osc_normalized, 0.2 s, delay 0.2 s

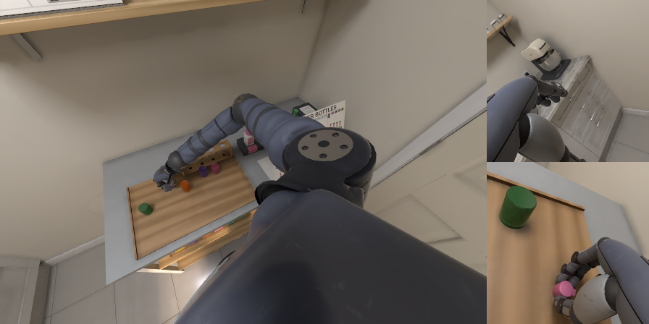R 569 -130 27, 0 0 -100, 85 53 0, 15, tips 15 30 124, 24 59 126, 6 60 125, -10 41 58, -21 40 53. L 429 420 391, 32 11 -94, -88 -32 -34, 96, tips 15 12 123, 21 -106 124, 4 -106 125, -13 -107 122, -28 -104 102. Base. Head -54 55. Camera 92 -58 708, 34 -46 -82, -81 -59 0

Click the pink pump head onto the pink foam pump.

[0.001, -0.012, 0.278, 0.000, -0.002, -0.029, 0.99, 0.000, 0.000, 0.000, 0.000, 0.000, 0.000, 0.000, 0.000, 0.000, -0.006, 0.005, -0.005, 0.000, 0.000, 0.000, 0.000, 0.000, 0.000, 0.000, 0.000, 0.000, -1.00, 0.000, 0.000, 0.000, 0.000, 0.000, 0.000, 0.000, 0.000, 0.000, 0.000, 0.000, 0.000, 0.000, 0.000, 0.000, 0.000, 0.000, 0.000, 0.000, 0.000]
